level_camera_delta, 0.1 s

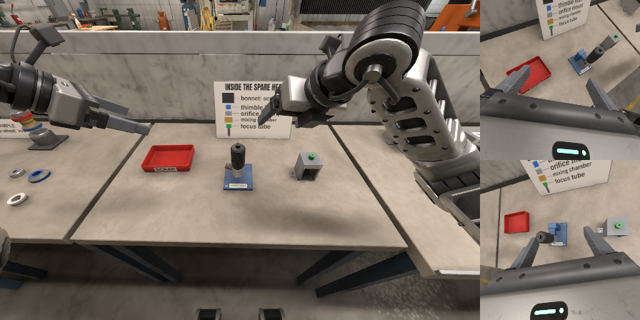R 97 199 329, -27 78 57, 96 20 19, 88. L -242 186 317, 51 67 54, 72 0 -69, 110. Base. Head 0 45. Camera 454, 0 71 71, 100 0 0

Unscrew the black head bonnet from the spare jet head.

R477508504481542508496 L500500500 B500500500
